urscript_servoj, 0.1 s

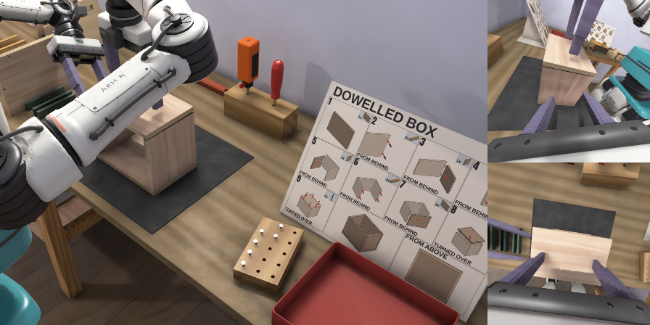R joints 105 15 -95 81 104 -91 72, 492 -41 200, 0 0 -100, -13 -99 0, 120. L joints 90 27 -124 47 -8 87 94, 511 112 116, -38 -77 -51, -89 15 43, 70. Torso joints 409. Base. Camera -192 -743 812, 65 40 -65, 54 -84 1
servoj([1.8334, 0.2691, -1.6622, 1.4064, 1.8201, -1.5875, 1.2625]) # right
rq_move(16) # right
servoj([1.5778, 0.4687, -2.1560, 0.8252, -0.1396, 1.5139, 1.6488]) # left
rq_move(116) # left
set_torso([0.409])
set_base([0.000, 0.000, 0.0000])

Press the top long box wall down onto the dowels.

servoj([1.8329, 0.2698, -1.6624, 1.4047, 1.8214, -1.5870, 1.2602]) # right
servoj([1.4936, 0.3325, -2.1486, 0.5471, -0.1518, 1.6702, 1.6876]) # left
set_base([0.000, 0.000, 0.0001])
